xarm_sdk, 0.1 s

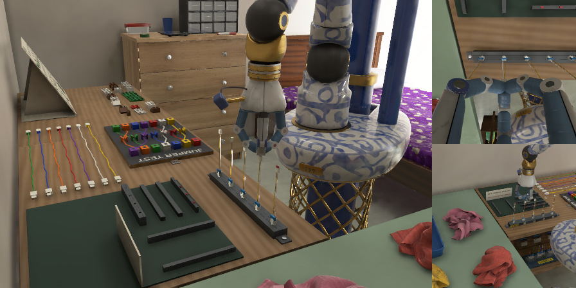R 426 -6 142, 0 0 -100, -88 -47 0, 0, tips 0 -7 133, 8 4 133, -6 4 134. Camera 1073 298 430, -79 -50 -36, -54 84 1
arm.set_servo_cartesian([425.9, -6.3, 141.8, -180.0, 0.2, -61.7])
arm.set_gripper_position(0)
arm.move_thumb(0.0, -6.9, 133.3)
arm.move_index(7.6, 4.4, 132.8)
arm.move_middle(-6.4, 4.1, 133.7)

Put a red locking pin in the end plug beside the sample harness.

arm.set_servo_cartesian([425.9, -6.2, 139.6, -180.0, 0.2, -61.7])
arm.set_gripper_position(3)
arm.move_thumb(0.0, -4.3, 131.1)
arm.move_index(2.7, 1.4, 129.1)
arm.move_middle(-1.4, 1.3, 130.4)
